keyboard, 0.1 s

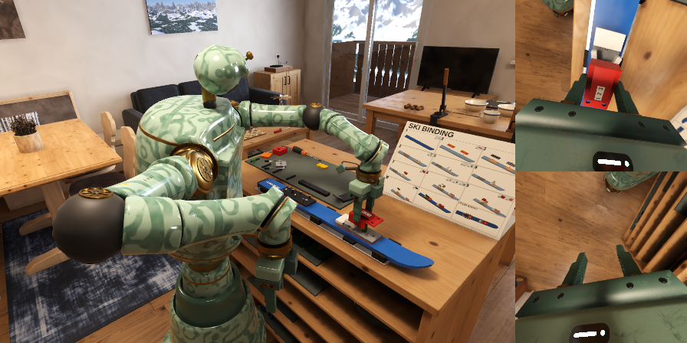R 15 524 478, 0 100 0, 29 0 96, 54. L 300 551 803, -1 100 -1, 79 1 61, 49. Base. Camera 653, -2 44 90, 100 4 0

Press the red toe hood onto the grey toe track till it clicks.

L> d1 w1 x10
